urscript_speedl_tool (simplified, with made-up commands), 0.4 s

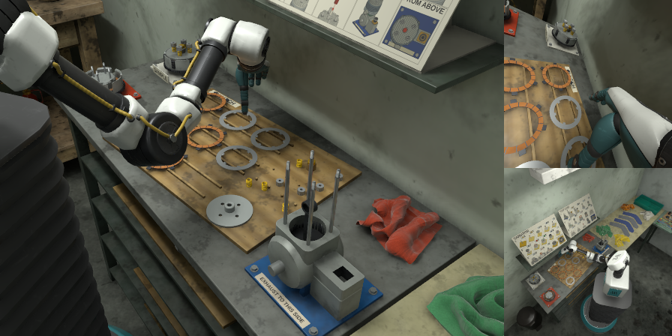R -15 643 1122, -1 100 1, 4 -1 100, 96, tips 15 -19 119, 21 109 123, 4 114 121, -13 114 117, -28 111 97. Base. Camera 759, 0 61 79, 100 0 0

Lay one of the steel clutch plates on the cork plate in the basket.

speedl(in_tool([-0.107, -0.057, 0.100, -0.06, -0.02, 0.36]), a=5)
rq_move(0)
set_thumb([0.000, 0.000, 0.000])
set_index([-0.001, -0.004, 0.002])
set_middle([0.000, 0.000, 0.000])
set_ring([0.000, 0.000, 0.000])
set_little([0.000, -0.004, 0.001])
set_base([0.000, 0.000, 0.000])
